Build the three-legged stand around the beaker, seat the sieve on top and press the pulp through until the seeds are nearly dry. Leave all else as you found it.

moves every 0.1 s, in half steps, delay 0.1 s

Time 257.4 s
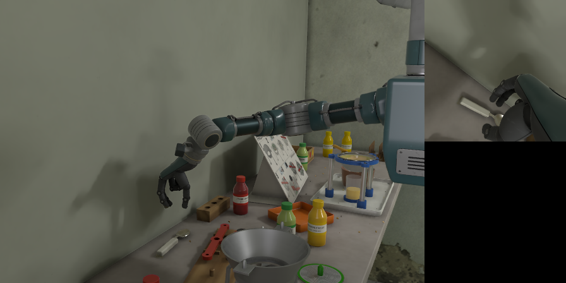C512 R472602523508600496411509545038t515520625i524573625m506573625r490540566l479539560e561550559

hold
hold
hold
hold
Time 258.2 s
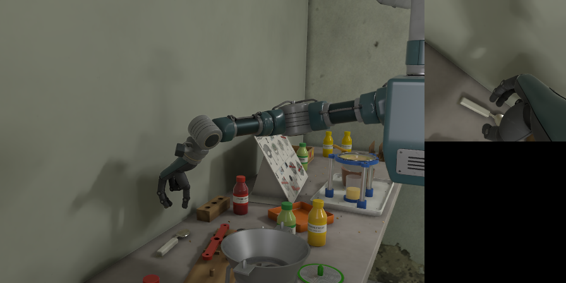C512 R472602523508600496411509545038t515520625i524573625m506573625r490540566l479539560e561550559

hold
hold
hold
hold
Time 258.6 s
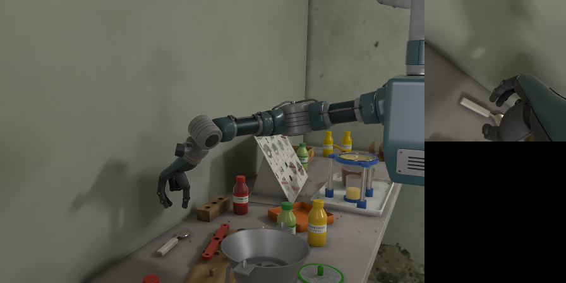C512 R472602523508600496411509545038t515520625i524573625m506573625r490540566l479539560e561550559

done
